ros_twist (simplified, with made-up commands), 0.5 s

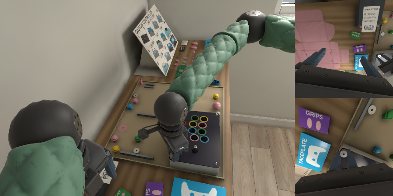R 698 128 871, 0 0 -100, 81 -58 0, 21. L 742 394 1043, 0 0 -100, 0 -100 0, 110. Base. Camera 514 461 1447, 46 -61 -65, -84 -52 -11

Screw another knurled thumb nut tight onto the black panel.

right_twist: {linear: {x: 0.000, y: 0.000, z: -0.001}, angular: {x: -0.01, y: 0.00, z: -2.04}}
right_gripper: {position: 0.000}
left_twist: {linear: {x: -0.001, y: 0.000, z: 0.000}, angular: {x: 0.00, y: 0.00, z: 0.00}}
left_gripper: {position: 0.110}
cmd_vel: {linear: {x: 0.000, y: 0.000}, angular: {z: 0.000}}
